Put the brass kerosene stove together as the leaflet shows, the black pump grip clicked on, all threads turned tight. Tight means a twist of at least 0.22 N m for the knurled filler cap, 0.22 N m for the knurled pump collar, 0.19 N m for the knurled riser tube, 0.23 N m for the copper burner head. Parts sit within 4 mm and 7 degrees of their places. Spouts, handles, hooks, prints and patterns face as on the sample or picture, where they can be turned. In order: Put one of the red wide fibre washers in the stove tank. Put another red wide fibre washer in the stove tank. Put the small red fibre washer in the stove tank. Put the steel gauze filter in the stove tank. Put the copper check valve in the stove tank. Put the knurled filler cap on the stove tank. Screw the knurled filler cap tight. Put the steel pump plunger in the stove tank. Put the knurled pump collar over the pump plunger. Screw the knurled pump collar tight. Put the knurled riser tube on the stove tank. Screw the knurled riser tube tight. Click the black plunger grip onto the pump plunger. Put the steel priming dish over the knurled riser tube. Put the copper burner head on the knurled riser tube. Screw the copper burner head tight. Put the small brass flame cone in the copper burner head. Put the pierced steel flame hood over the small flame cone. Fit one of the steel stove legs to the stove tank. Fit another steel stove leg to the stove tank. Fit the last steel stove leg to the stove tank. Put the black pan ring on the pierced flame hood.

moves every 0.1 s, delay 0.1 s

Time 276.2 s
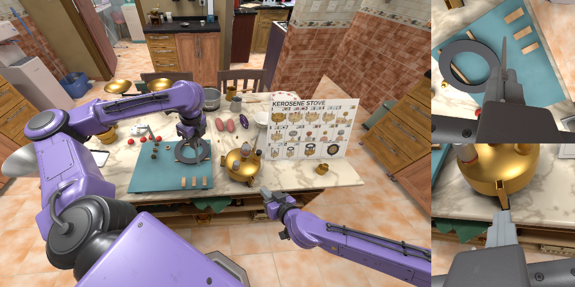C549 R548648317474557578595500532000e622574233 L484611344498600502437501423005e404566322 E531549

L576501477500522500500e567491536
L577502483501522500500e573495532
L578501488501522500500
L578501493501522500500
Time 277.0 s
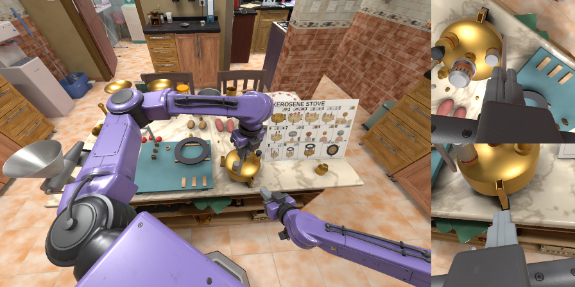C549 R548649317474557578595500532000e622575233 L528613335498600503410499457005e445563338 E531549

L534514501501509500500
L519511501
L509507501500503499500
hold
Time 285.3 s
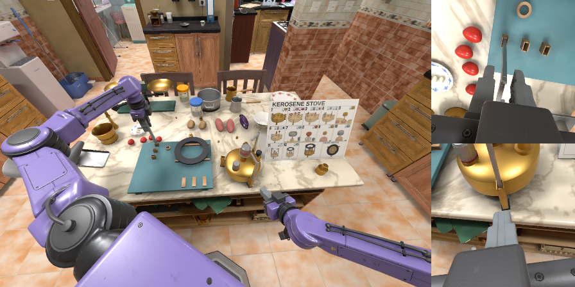C549 R548648317473557578595500532000e622575233 L418630390500600500507500400014e392572310 E531549

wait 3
L500491499
L499481499
L499467499
L499456499500501500500
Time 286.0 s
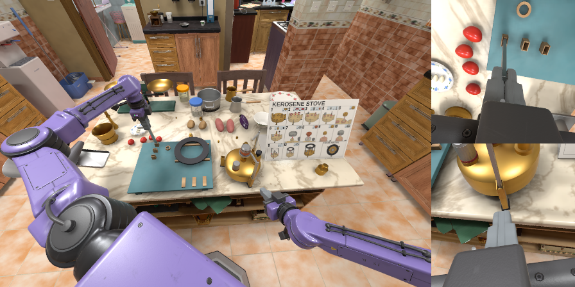C549 R548648317474557577595500532000e622575233 L418629390500600500507500400005e392572310 E531549

L501447499500503500500
L506444498500508499500
L519449494500522499500
L533459490500537499500
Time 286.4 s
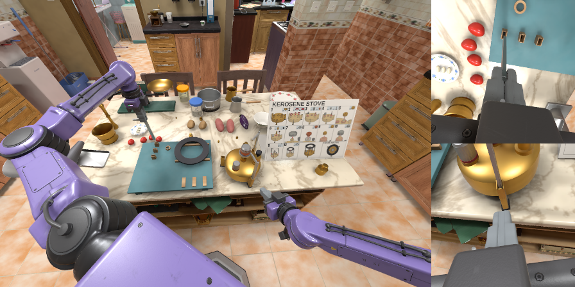C549 R548648317474557578595500532000e622575233 L417617390500600500505500400005e393570310 E531549

L547474486500550499500
L555487484500558499500
L560497483500563499500
L562503482500565499500e509500512
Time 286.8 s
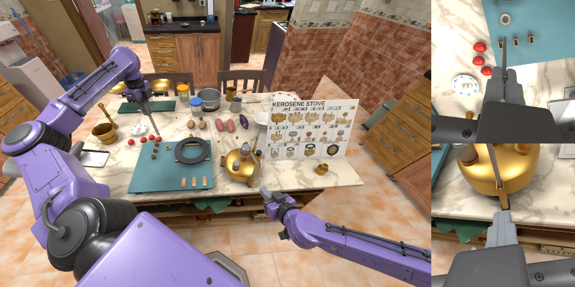C549 R548648317474557578595500532000e622575233 L429605387501600500463500407005e394569312 E531549

L563505482501566499500e511500513
L564507481501566499500e513502516
L564506481501566498500
L564507481501566498500
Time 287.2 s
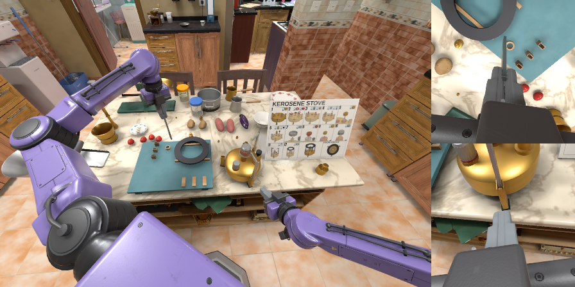C549 R548648317474557577595500532000e622574233 L447605381501600500413501451005e397568316 E531549

L564507481501567498500
L564507482501567498500
L564507482501567498500
L564507482502566498500e531503524
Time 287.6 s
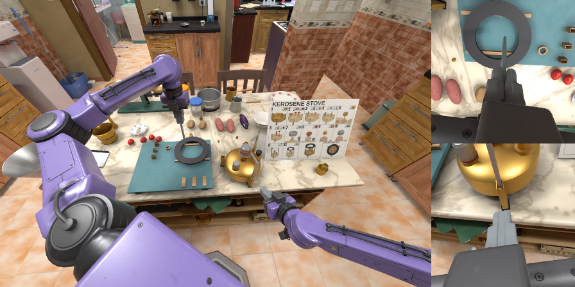C549 R548648317474557578595500532000e622574233 L466608376502600499401502517005e403568321 E531549

L564506481502566498500
L563507481502566498500
L563507481503566498500
L562508482503565498500e539510521
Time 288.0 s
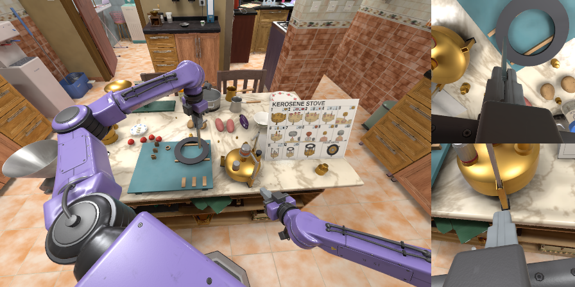C549 R548648317474557578595500532000e622575233 L485610371503600499434503575005e412569328 E531549

L559510483503561498500
L553512485502555498500
L541515488501543499500
L529516491501531499500
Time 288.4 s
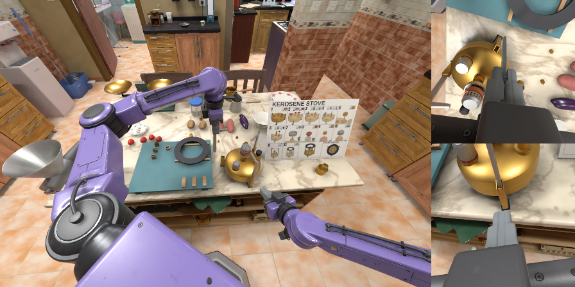C549 R548648317474557578595500532000e622574233 L503613366504600499493501600005e424571334 E531549

L516513495501518499500
hold
hold
hold
